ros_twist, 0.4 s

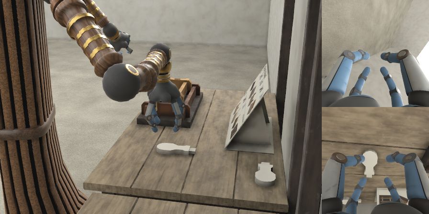R 457 -155 889, 8 2 -100, 84 54 8, 91, tips 0 -55 179, 56 0 179, 0 56 178, -56 0 179. L 302 925 980, 26 81 -53, -76 51 40, 51, tips 0 35 179, 36 0 179, 0 -36 179, -35 0 179. Base. Camera 294 -1710 1500, 9 94 -33, 100 -9 0

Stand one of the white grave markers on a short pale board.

right_twist: {linear: {x: -0.005, y: -0.046, z: -0.094}, angular: {x: -0.02, y: 0.20, z: -0.19}}
right_gripper: {position: 0.091}
right_thumb: {thumb_x: 0.000, thumb_y: 0.000, thumb_z: 0.000}
right_index: {index_x: 0.000, index_y: 0.000, index_z: 0.000}
right_middle: {middle_x: 0.000, middle_y: 0.000, middle_z: 0.000}
right_ring: {ring_x: 0.000, ring_y: 0.000, ring_z: 0.000}
left_twist: {linear: {x: 0.000, y: 0.000, z: 0.000}, angular: {x: 0.00, y: 0.00, z: 0.00}}
left_gripper: {position: 0.051}
left_thumb: {thumb_x: 0.000, thumb_y: 0.000, thumb_z: 0.000}
left_index: {index_x: 0.000, index_y: 0.000, index_z: 0.000}
left_middle: {middle_x: 0.000, middle_y: 0.000, middle_z: 0.000}
left_ring: {ring_x: 0.000, ring_y: 0.000, ring_z: 0.000}
cmd_vel: {linear: {x: 0.000, y: 0.000}, angular: {z: 0.000}}
